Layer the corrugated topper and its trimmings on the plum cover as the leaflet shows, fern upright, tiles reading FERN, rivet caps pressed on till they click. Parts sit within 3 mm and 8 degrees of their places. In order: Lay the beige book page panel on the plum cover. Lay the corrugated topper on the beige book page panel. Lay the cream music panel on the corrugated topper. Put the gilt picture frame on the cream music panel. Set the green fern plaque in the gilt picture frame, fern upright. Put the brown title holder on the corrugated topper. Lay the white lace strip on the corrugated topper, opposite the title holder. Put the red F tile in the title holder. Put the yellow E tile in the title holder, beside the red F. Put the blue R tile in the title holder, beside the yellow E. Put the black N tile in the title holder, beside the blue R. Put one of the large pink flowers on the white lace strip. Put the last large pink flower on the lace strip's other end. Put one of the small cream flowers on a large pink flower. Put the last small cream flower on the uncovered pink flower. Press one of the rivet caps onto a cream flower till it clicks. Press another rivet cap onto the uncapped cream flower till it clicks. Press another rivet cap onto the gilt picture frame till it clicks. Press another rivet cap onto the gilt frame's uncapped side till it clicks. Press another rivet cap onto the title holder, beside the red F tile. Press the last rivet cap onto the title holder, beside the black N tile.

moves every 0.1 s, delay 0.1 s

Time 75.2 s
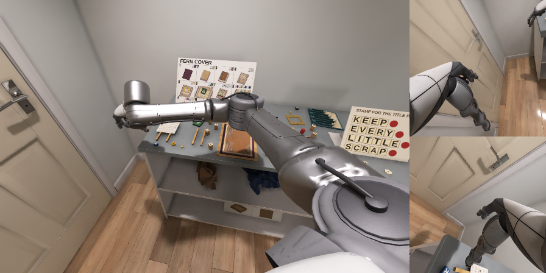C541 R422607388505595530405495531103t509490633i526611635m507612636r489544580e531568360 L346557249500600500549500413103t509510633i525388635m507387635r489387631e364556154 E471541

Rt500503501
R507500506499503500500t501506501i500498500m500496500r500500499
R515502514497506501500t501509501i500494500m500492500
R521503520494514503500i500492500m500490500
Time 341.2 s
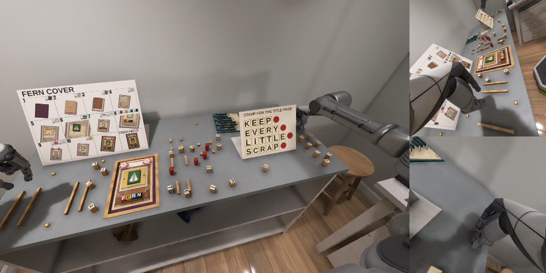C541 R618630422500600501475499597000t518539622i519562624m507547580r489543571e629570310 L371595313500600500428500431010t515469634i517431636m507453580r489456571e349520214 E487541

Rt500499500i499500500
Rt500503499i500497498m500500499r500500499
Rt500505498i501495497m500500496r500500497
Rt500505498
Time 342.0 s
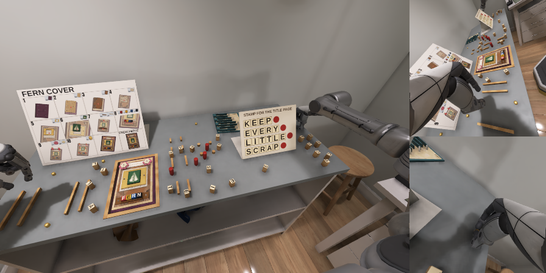C541 R618630422500600501475499597000t518539622i519561624m507547575r489544567e629570310 L371595313500600500428500431010t515469634i517431636m507453580r489456571e349520214 E487541

R500490499m500500497r500501497
R500488499
R500488499t500505498m500501498r500501498
R500491499
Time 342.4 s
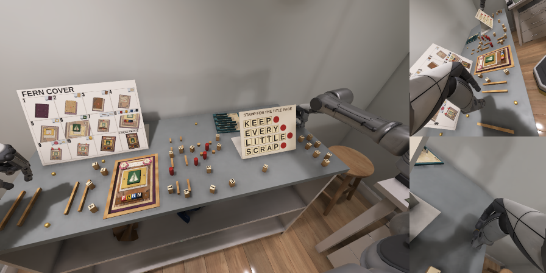C541 R618627422500600501475499597000t518539622i519561624m507547571r489544563e630568310 L371595313500600500428500431010t515469634i517431636m507453580r489456571e349520214 E487541

hold
hold
hold
R499485499t500508497i501492496m500500499r500501500
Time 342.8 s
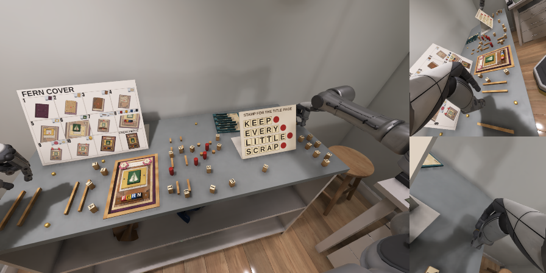C541 R618625422500600501475499597000t518539622i519561624m507548570r489545562e630567310 L371595313500600500428500431010t515469634i517431636m507453580r489456571e349520214 E487541

R496471499t501510497i502490495r500501499
R485458499t501510497m500500498
R470457499t501510497r500501499
R452467501499498500500t500510496r500501499e493488510
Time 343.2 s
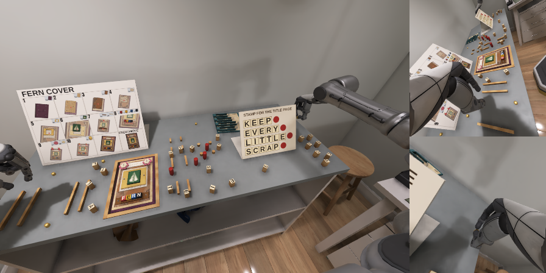C541 R613613422500600501476499597000t518540623i520561624m507548569r489546561e631563309 L371595313500600500428500431010t515469634i517431636m507453580r489456571e349520214 E487541

R440483501499496500500t501510496m500501499
R433494502500494501500t501510496
R433498502500494501500t501510496
R433499501500494500500t501510496
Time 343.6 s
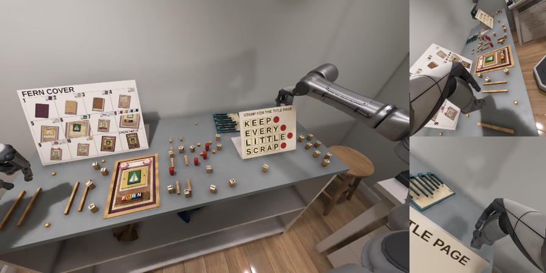C541 R588606423500600501470499595000t518540623i520561624m507549567r489547561e627561314 L371595313500600500428500431010t515469634i517431636m507453580r489456571e350520214 E487541

R433499501500493500500t501510496
R433499501500492501500t501510496
R433499501500492501500t501510496
R433499501500492501500
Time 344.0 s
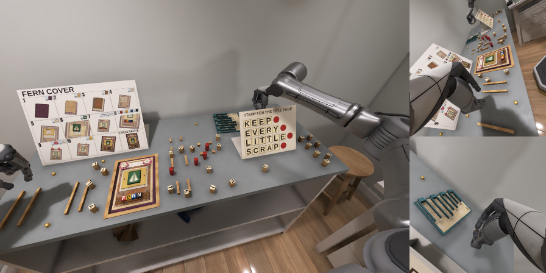C541 R557606424500600500459500591000t518540623i520561624m507549567r489547561e614567326 L371595313500600500428500431010t515469634i517431636m507453580r489456571e350520214 E487541

R433499501500492501500e464506525
R434499498501491500500
R433499494501491500500
R435499487500491501500
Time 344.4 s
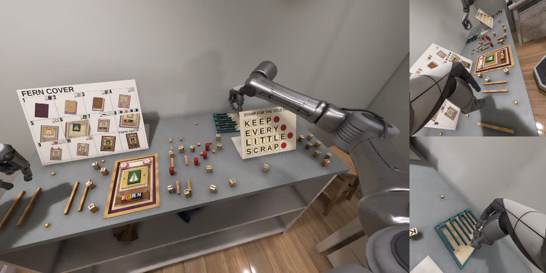C541 R528606423500600501448499585000t518540623i520561624m507549567r489547561e600570335 L371595313500600500428500431010t515469634i517431636m507453580r489456571e350520213 E487541

R438499480500491501500
R440499472501491501500
R444499466501492500500
R445499463500492500500e476504508
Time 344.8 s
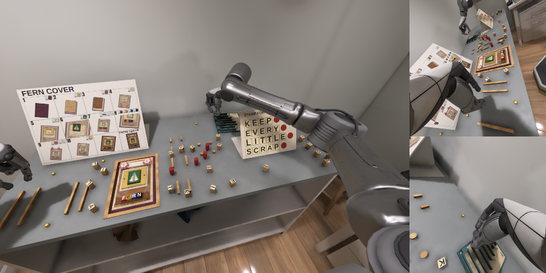C541 R506606414499600501439499579000t518540623i520561624m507549567r489547561e591572338 L371595313500600500428500431010t515469634i517431636m507453580r489456571e350520213 E487541

R445499462499491501500
R445499462499491501500
R446500462500491501500
R445499462500491500500
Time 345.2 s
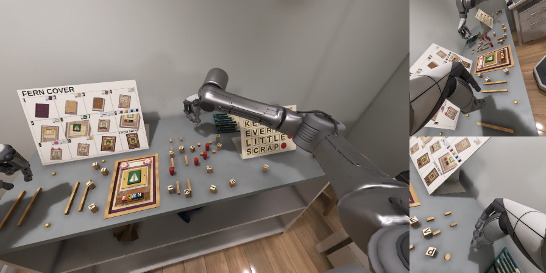C541 R482606398499600500429499571000t518540623i520561624m507549567r489547561e581575341 L371595313500600500428500431010t515469634i517431636m507453580r489456571e350520214 E487541

R446499462499492500500
R445499462499492501500
R446499462500493501500
R446499462500493501500e456500503
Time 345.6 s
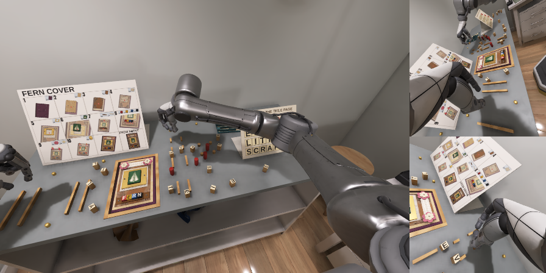C541 R459606382499600500422499562000t518540623i520561624m507549567r489547561e565577344 L372595313500600500428500431010t515469634i517431636m507453580r489456571e350520214 E487541

R445499462500493500500
R445499462500494500500
R446500462500495501500
R448508463500496501500
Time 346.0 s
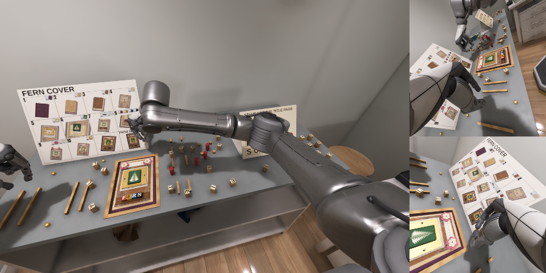C541 R436606367499600499416500555000t518540623i520561624m507549567r489547561e546577344 L372595313500600500428500431010t515469634i517431636m507453580r489456571e350520214 E487541

R453516466500497501500
R467527475501498501500
R482533486
R494530494
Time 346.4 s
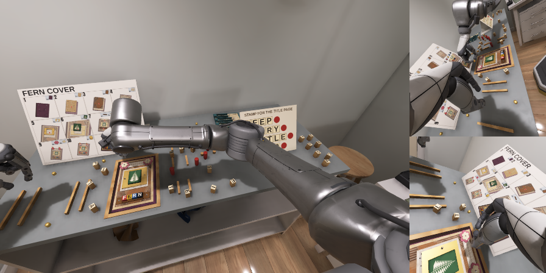C541 R419615355499600500414500551000t518540623i520561624m507549567r489547561e529580340 L372595313500600500428500431010t515469634i517431636m507453580r489456571e351520214 E487541

R500520498e499509496
R502510499
R502504500
hold
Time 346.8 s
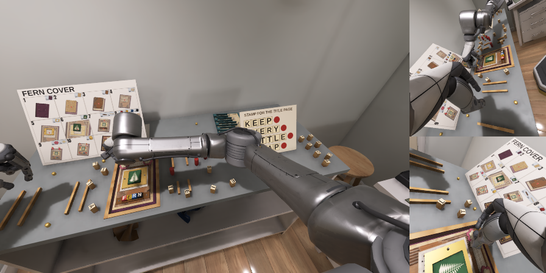C541 R417623354498600500414499551000t518540623i520561624m507549567r489547561e528585337 L372595313500600500428500431010t515469634i517431636m507453580r489456571e350520214 E487541

hold
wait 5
R502499500
hold
hold
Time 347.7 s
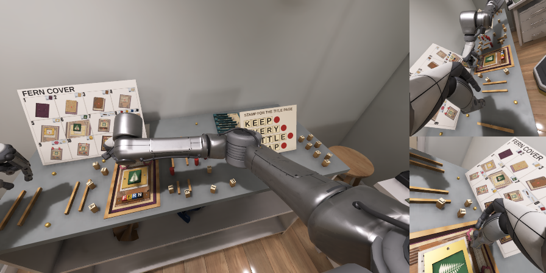C541 R418623354498600500414499551000t518540623i520561624m507549567r489547561e529586337 L372595313500600500428500431010t515469634i517431636m507453580r489456571e350520214 E487541

hold
R502501499501500498500
R502503500502500497500
R502504500
R502503500
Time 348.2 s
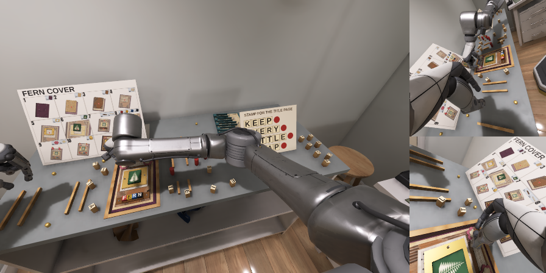C541 R418624354501600501414500551000t518540623i520561624m507549567r489547561e528585337 L372595313500600500428500431010t515469634i517431636m507453580r489456571e350520214 E487541

R502503499
R501503499
R501504499
R501504499
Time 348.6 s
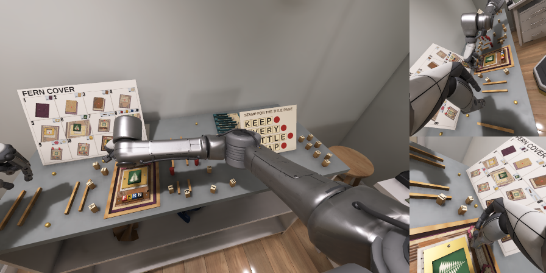C541 R418626354501600502414500551000t518540623i520561624m507549567r489547561e528586337 L372595313500600500428500431010t515469634i517431636m507453580r489456571e350520214 E487541

R501505499
R501506499
hold
Rt502511496i501491496
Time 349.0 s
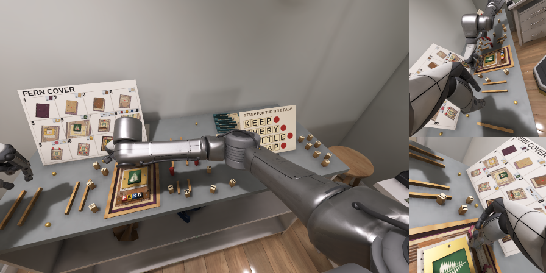C541 R418626355501600502414500551000t518539622i520561624m507549567r489547561e528587337 L372595313500600500428500431010t515469634i517431636m507453580r489456571e350520214 E487541

R502503500
R502501500
R502500500
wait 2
Rt501506498i500495498
R502499499t500499500i500499500
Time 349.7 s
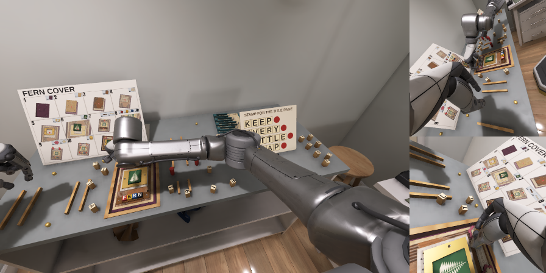C541 R418626354501600502414500551000t518539622i520561624m507549567r489547561e528586337 L372595313500600500428500431010t515469634i517431636m507453580r489456571e350520214 E487541

R502498500i500501500
hold
R501496499t500498500i500502500
R501494498t500498500i500502500
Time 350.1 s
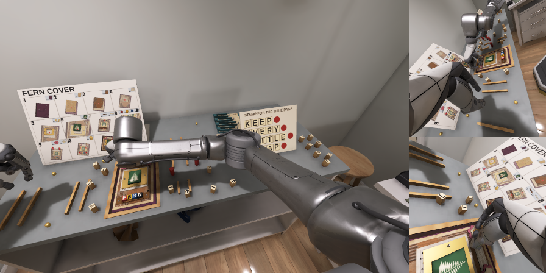C541 R418626354501600502414500551000t518539622i519561624m507549567r489547561e528586337 L372595313500600500428500431010t515469634i517431636m507453580r489456571e350520214 E487541

R501490499t499495500i499506500m500499504r500499503
R502487501t499495500i499506500m500498507r500499506
R508485507m500498508r500499506
R517486515500501500500t500499500i500501500m500499507r500499505
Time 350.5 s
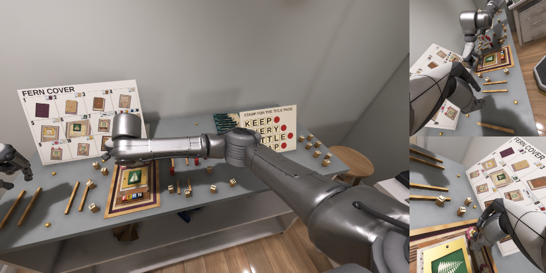C541 R418623354501600502414500551007t517534622i519567624m507548571r489546564e528585338 L372595313500600500428500431010t515469634i517431636m507453580r489456571e350520214 E487541

R530491528500506500500t500499500i500501500m500500505r500498504
R541496539500512500500m500500504r500498504
R547499545500517500500i499501500e531500506
R548498547500521500500e529499505
